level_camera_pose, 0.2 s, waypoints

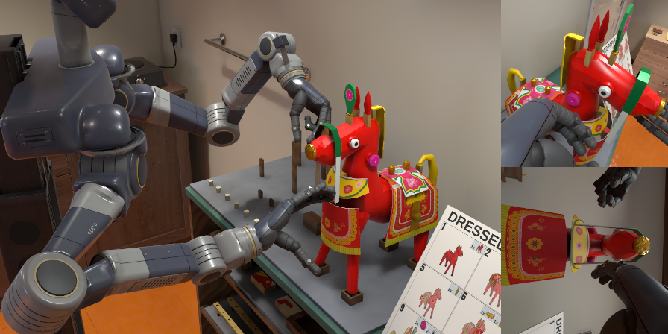R 119 601 946, 96 26 -10, 24 -57 79, 96, tips 15 -28 114, 21 121 114, 4 122 116, -13 122 112, -29 119 91. L 97 504 1171, -27 72 -64, -95 -12 27, 12, tips 15 -33 124, 24 -61 125, 6 -60 125, -10 -41 66, -21 -39 60. Base. Camera 832, -2 44 90, 100 4 0
R530650486596526490524443579096t500500500i500500500m500500500r500500500l500500500 L524626543473572436405488527012t500500500i500500500m500500500r500500500l500500500 B500500500

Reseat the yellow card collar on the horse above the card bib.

R528652489599514496511449585096 L528628544470561427405482524012m500500501
